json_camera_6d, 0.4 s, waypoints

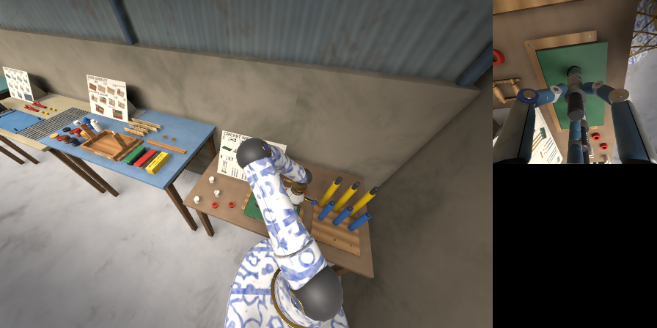R 231 220 869, -1 67 75, -85 38 -35, 28, tips 0 -21 146, 20 10 146, -19 11 146. Base. Camera 918, 0 -66 -75
{"arm": {"position": [0.231, 0.220, 0.869], "rotation": [0.519, 0.642, -0.564, -0.854, 0.381, -0.354], "gripper": 0.028, "thumb": [0.000, -0.021, 0.146], "index": [0.020, 0.010, 0.146], "middle": [-0.019, 0.011, 0.146]}, "base": [0.000, 0.000, 0.000]}

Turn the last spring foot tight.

{"arm": {"position": [0.230, 0.219, 0.867], "rotation": [0.764, 0.486, -0.425, -0.645, 0.565, -0.514], "gripper": 0.032, "thumb": [0.000, -0.024, 0.145], "index": [0.022, 0.011, 0.146], "middle": [-0.022, 0.013, 0.146]}, "base": [0.000, 0.000, 0.000]}
